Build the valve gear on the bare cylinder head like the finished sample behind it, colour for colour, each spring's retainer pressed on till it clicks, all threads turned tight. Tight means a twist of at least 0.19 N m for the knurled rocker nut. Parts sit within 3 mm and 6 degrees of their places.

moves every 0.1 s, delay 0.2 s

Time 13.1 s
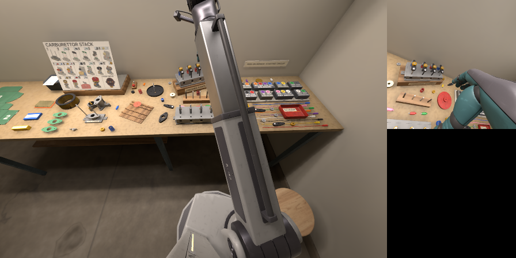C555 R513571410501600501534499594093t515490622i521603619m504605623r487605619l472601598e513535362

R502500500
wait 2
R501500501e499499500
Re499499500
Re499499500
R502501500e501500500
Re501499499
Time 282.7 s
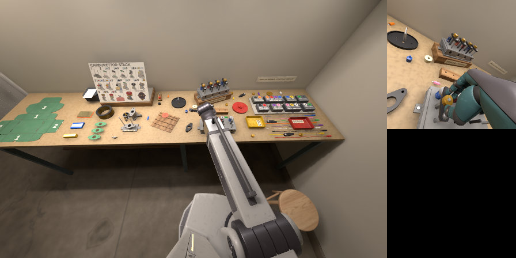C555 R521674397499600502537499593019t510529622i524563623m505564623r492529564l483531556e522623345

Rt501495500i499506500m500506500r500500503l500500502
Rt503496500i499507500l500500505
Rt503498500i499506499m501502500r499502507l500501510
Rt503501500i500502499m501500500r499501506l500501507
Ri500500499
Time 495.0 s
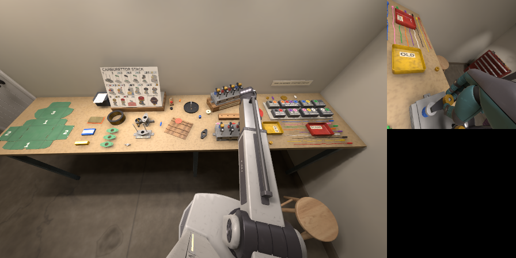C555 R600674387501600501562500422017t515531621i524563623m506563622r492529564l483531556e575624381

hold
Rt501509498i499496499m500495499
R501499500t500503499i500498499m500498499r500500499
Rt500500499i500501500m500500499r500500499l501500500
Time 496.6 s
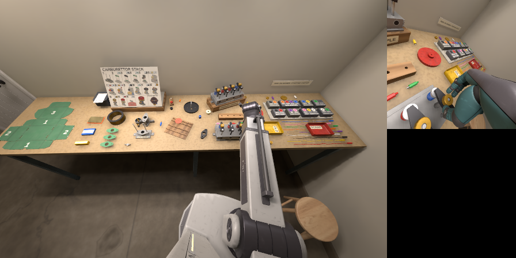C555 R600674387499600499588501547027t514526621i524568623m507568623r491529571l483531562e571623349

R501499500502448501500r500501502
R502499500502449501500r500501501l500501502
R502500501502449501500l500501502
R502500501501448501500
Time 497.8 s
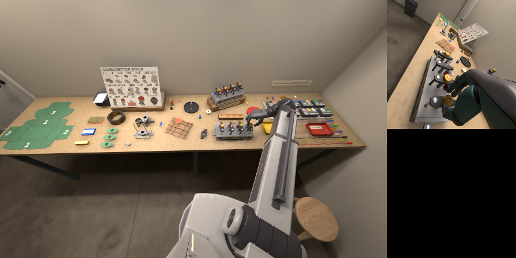C555 R600674386500600500409500541028t515526622i524569623m507569623r491532578l482532570e615623357

R501499501499470501500
R501500501499489501500
hold
hold
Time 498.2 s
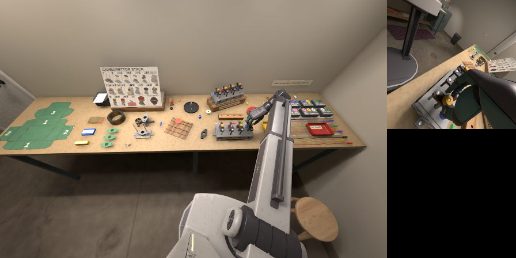C555 R601674386500600501403500477028t515526622i524569623m507569623r491532578l482532570e616623374

Rt500502500m500499500
R500501501t500505500i500496500m500495500
R500502501500501500500t500505500
Rt500505500i500496500m500495500
R500501500500501500500t499500500i500496500m499500500
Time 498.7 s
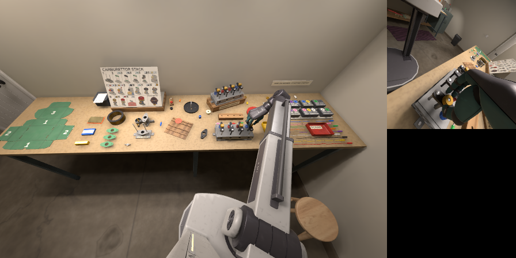C555 R601674387500600500403499477024t515528622i524568623m507567623r491532578l482532570e616624375

Ri500496500
R501500500500501500500t500500499i500495499
R501500500500505500500t501508498i499499500m500497499
R501500500500522500500t501514496i499496499m500494498r500499496l501499497
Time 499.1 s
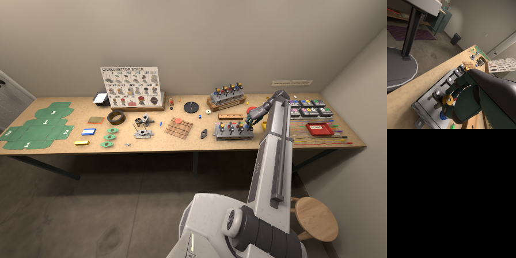C555 R600674387500600500402500478020t515529623i524564623m506565623r491532578l482532570e616624375

R501500500500540500500l501499496
R500500500500548500500t502513496i499493498m500494498r500499496l502499496
R500500500500551500500t503515495i498492498m500493497r500499496l502499496
R500500500500552500500t503517494i498492498m500492497r500499496l501499496
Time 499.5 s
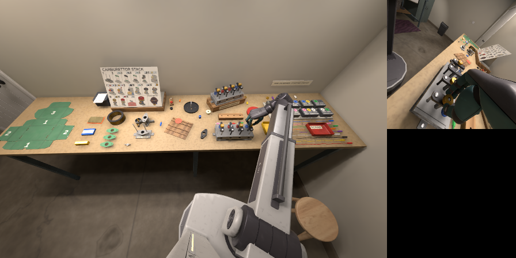C555 R601675387500600500401500511017t514531622i524564623m506564623r492531576l482532568e617624366

R500500500500551500500t503519493i498491498m500491497r500499496l501499496
R500500501500551500500t504520493r500499496l501499496
R500500501500551499500r500499496
R500501500500551499500t504520492r500499496l500500498
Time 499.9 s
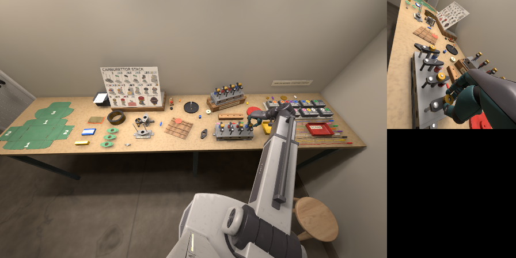C555 R600675387500600499436500577017t514531622i524563623m506563622r492530572l484530562e609624347

R500501500500551499500t503520492r500499496
R500501500500551499500
R500501501500550499500i498490497r500500496l500501499
R500501501500551499500
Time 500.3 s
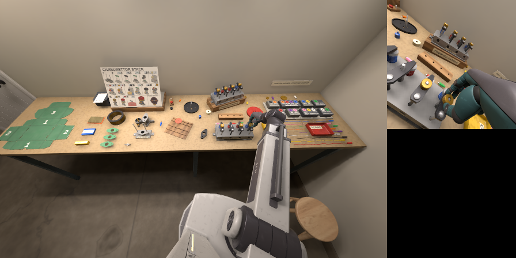C555 R601674387499600499509501600016t515532622i524563623m506563623r492529568l484530559e592623337

R501501501499551499500
R501501501499551499500
R501501501499551499500t503519493m499491496r500500497l501501500
R501501501499551499500
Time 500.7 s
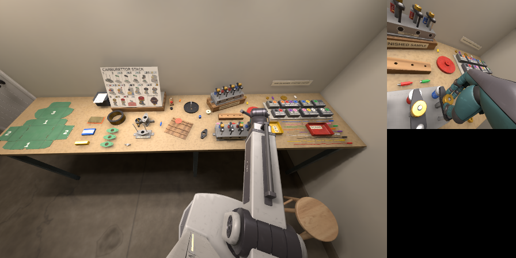C555 R600674387499600500568501573016t515532622i524563623m506563623r492529565l483530557e576623342

R501501501498552499500
R501501500498551499500
R502500500498551500500
R502500500498551500500
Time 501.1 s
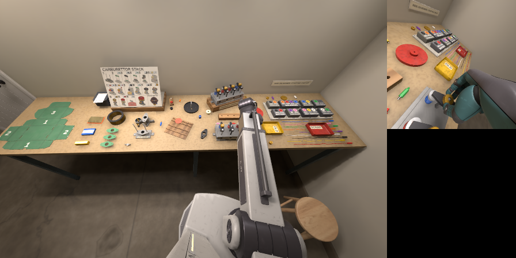C555 R600674387500600501600501495016t515532622i524563623m505562622r492529564l483531556e569623359

R501500500498548500500
R501500500499529500500
R502500500499510500500
Rt502516494i499492498m500493497l500500501
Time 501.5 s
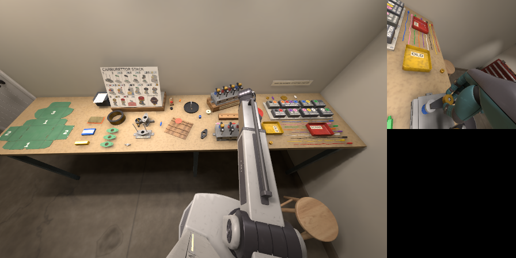C555 R600674387500600501569500428016t516531622i524563623m505562622r492529564l483531556e574624379

Rt502518493i499491498
Rt502515495i499493499m500494498r500500499
Rt501505498i499498499m500498499l501500500
R501499500t501500500i500501500m500501500r500500501
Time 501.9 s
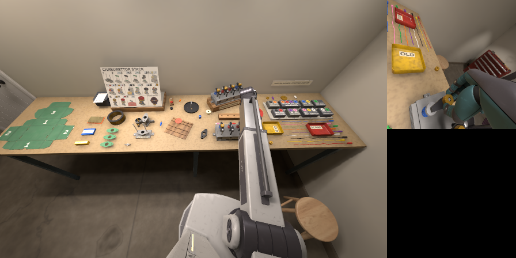C555 R601674387501600500563500422016t515531622i524563623m505562622r492529564l483531556e575624381

R502499499t500499500r500500501
R502499499500497500500i500501500m500501500r499500500
R501499500500479500500i500501500m500501500r500500499
R501500500500459501500t500499499i500503500m500503500
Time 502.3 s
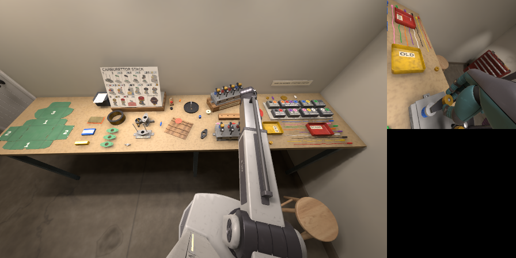C555 R601674386500600500563500422021t515528622i524564623m505563622r493529565l483531556e575624381

R501500499500451500500t500498499i500503500m500503500
R501500500501448500500t500498499i500501500
R501500500501448500500t500499500
R501500500501448500500t500499500i500501500m500501500r499500503l499500504
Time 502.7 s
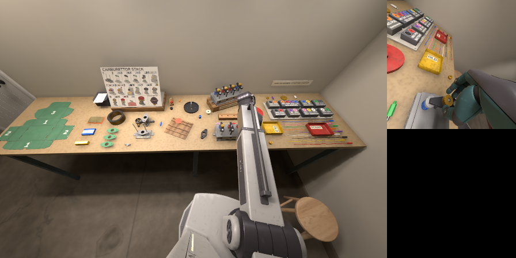C555 R601674387500600500596500471025t515527622i524567623m505566622r493528564l483531556e570623369

R500500500501449500500m501501500r499501506l499500505
R501500500502449501500i500502500m501502500l499500510
R501500500502449501500r499502509l500500505
R501499500502449500500l500501507
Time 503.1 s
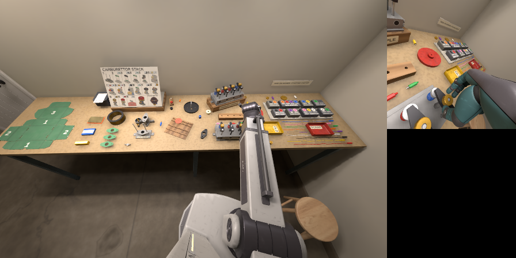C555 R600674387500600499588501547027t515526622i524568623m506568622r492529569l482531560e571623349

R501499500501449500500r500502505l500502506
R502500500501449501500
R502500501502448501500
R501499501502448501500r500500501
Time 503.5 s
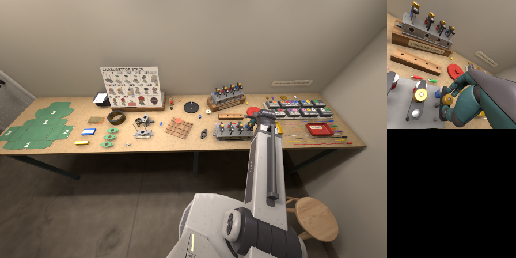C555 R600674386500600499531501595028t515526621i524569623m506569622r491531577l482532569e584623337

R501499501501448501500t500501500l500500501
R502499501501448502500
R502500501500449502500
R501500501500449501500
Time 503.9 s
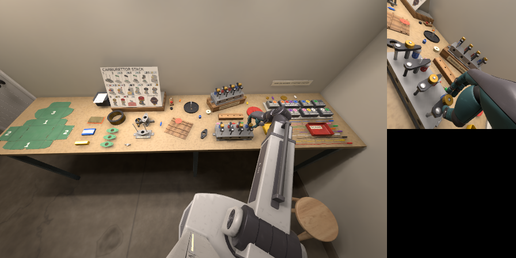C555 R601674386501600500455501589028t515526621i524569623m506569622r492532578l482532570e602623341

R501500501500449501500
R501500501500449501500
R501500501500449501500
R501499501499452501500
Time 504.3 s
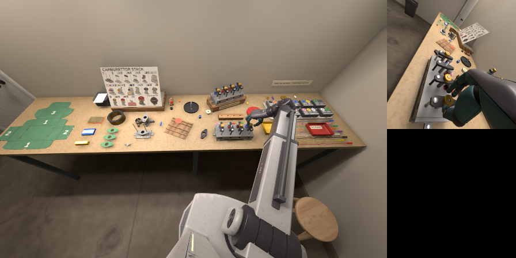C555 R601674386501600500405501532027t515526621i524569623m506569622r492532579l482532570e614623357

R501499501499469501500
hold
hold
hold
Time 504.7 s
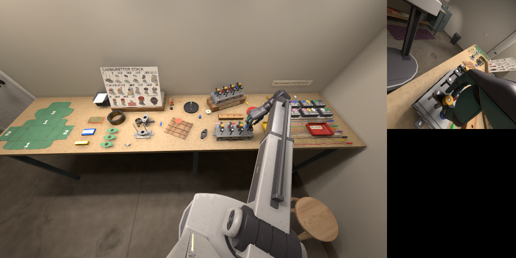C555 R601674386500600500402500479027t515526621i524569623m506569622r492532579l482532570e616623374

R500501501t500502500i500498500m500498500
R500502501t500504500i500496500m500496500
R500502500500501500500
Rt500503500i500496500m500496500
Rt500498501i500496500m500496501
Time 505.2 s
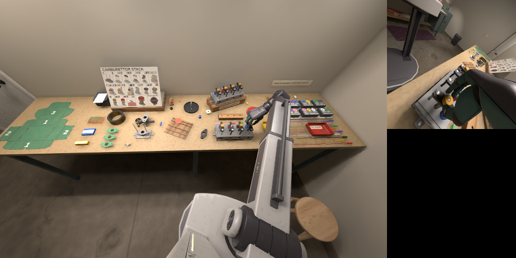C555 R600674387500600500403500477024t515528621i524567623m506567622r492532579l482532570e615624375

R500501501500501500500t500498500i500496499m500496500
Rt500501500i499500500m500500499
R501500501500504500500t501510497i499497499m500497498r500499498l501500499
R502500500500522500500t502517495i499493499m500494497r500499496l501499496
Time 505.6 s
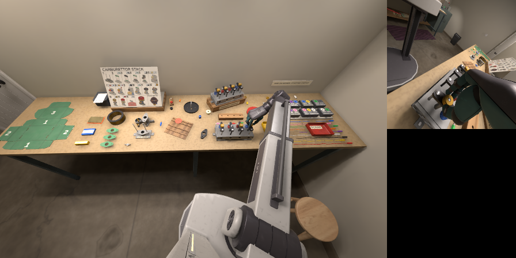C555 R600675387500600500402500479020t515528622i524563623m506563623r492532579l482532570e615624374

R501500500500541500500t502519493i499490497m499491496l502499496
R500500500500549500500t502517494i498489497r500499496l502499496
R500500500500551500500t502518494m499491497r500499496l502500496
R500499500500551500500r500499496l501499496
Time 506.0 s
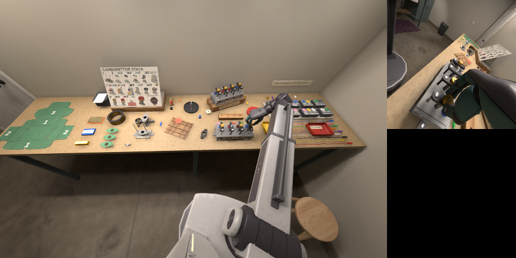C555 R600675387500600500401500511017t515531621i524563623m506563622r492531576l482532567e616624366

R500500500500551500500r500499496l501499496
R500500500500551500500r500499496l500499496
R501500500500550499500
R501501500500551499500t504518494r500499496l500500498
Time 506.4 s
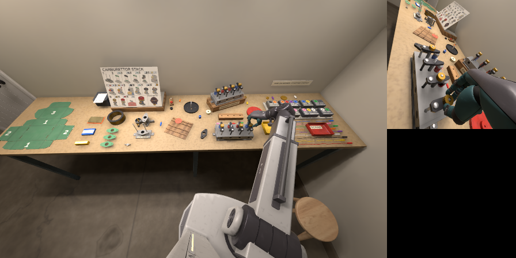C555 R600675387500600499429500571016t514531622i524562623m505562622r492530572l484531562e609624347

R500501500500552499500
R500501500500551499500r500500496l500501499
R500501500500551499500
R500501500499551499500
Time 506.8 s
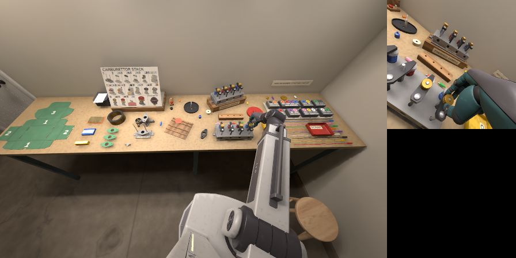C555 R601675387499600499499501600016t514531622i524562623m505562622r492528568l483530559e592623337

R501501500499550499500i498489497r500500497l501500500
R501501500499551498500
R501501501499552498500
R501501501499551499500
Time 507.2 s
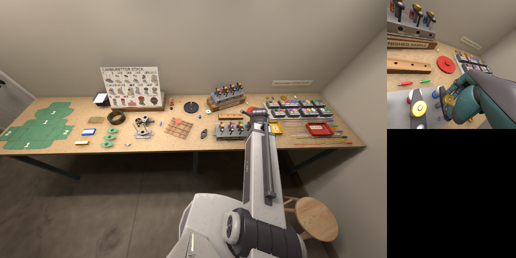C555 R600675387498600500575501566016t515531622i524563623m505562622r492529566l483531557e576623341

R501501500498551500500
R501501500498551500500
R501501500498551499500
R501500501498551500500
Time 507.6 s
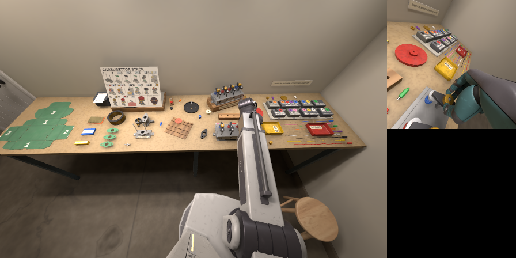C555 R601675387499600501600501494016t515531622i524562623m505562622r492528565l484531556e569624360

R501500501498547500500
R501500500498529500500
hold
hold
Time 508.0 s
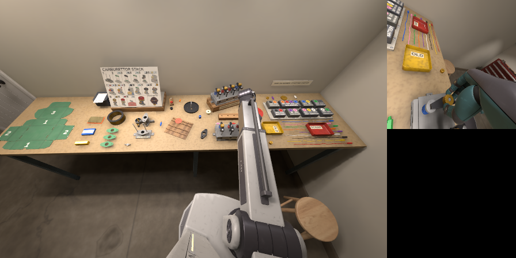C555 R601675387500600501575501434016t515531622i524562623m505562622r492528565l484531556e574624379

hold
Rt501509497i499494499m500496499r500500499
R501499500t499500500i500499500m500501500r500500501l500500501
Rt500499500i500501500r499500500l499500500
R501499500500497500500r500500499l500500499
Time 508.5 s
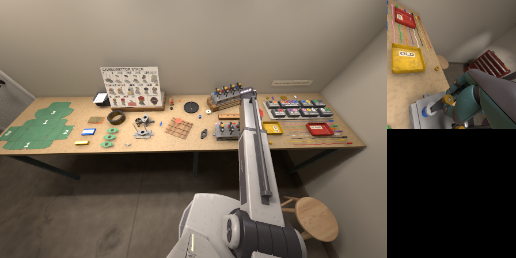C555 R601675387500600500563500422016t515531622i524562623m505562622r492528565l484531556e575624382

R500499500501479500500t501500500i500501500m500501500r500500499l501500500
R500499500501459501500t500499500i500501500l501500500
R501500499500451500500t500497500i500505500m500504500
R501500500501449500500i500505499
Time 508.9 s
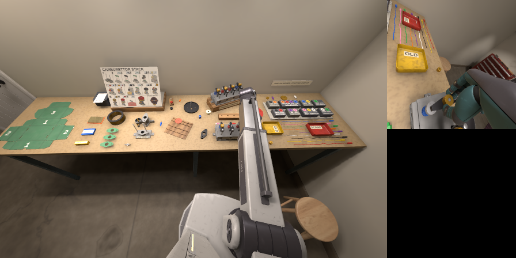C555 R601674387500600500568500426020t514529622i524564623m505564623r492528565l483531556e573624378

R501500500501449500500i500503499r500500503l500500503
R501500500501449500500r500501506l500500505
R501500500501448500500m501501500l499501510
R501500500501448500500i500500501l499500506
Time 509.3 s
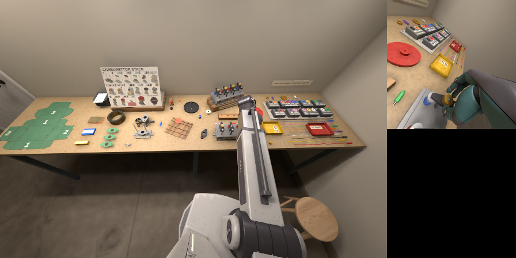C555 R601674387500600500600500500027t515526622i524569623m505568623r492528566l483531557e569623359

R501500500502449501500r499501503
R501500500502449501500r499501503l500500505
R501499500502449501500r499501503
R502499500502449501500r500501503
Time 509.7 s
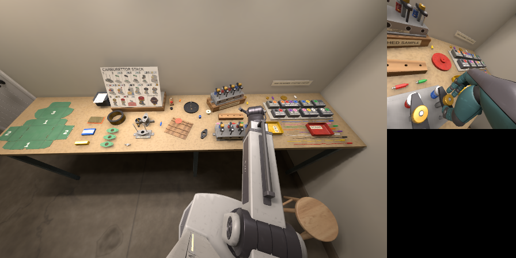C555 R600674387500600499571501571028t515526622i524569623m506569623r492529572l482531564e577623341

R502499501502449501500r500501503l500501502
R502499501501449501500l500501502
R502499501501448501500
R501500501501449501500l500501502
